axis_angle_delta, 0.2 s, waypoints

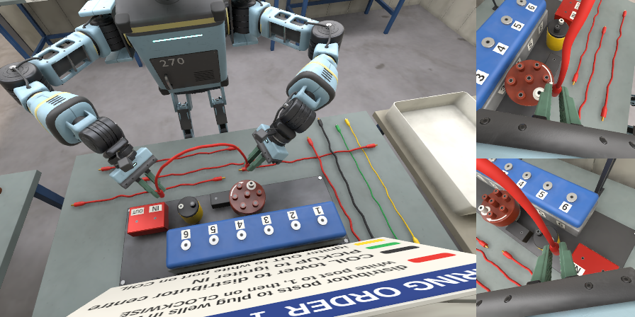R 638 -111 182, 45 41 -79, 70 -71 3, 14. L 595 167 173, 14 -63 -77, -98 -21 -1, 14. Base. Camera 942 98 765, -54 5 -84, 16 99 -4

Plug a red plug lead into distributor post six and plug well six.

right position: 4.9 2.5 0.7; rotation: 0.36 -0.30 -0.88 9.6; gripper: 0.0
left position: 3.4 0.1 0.5; rotation: -0.87 -0.18 0.47 3.2; gripper: 0.0
base: 0.0 0.0 0.0
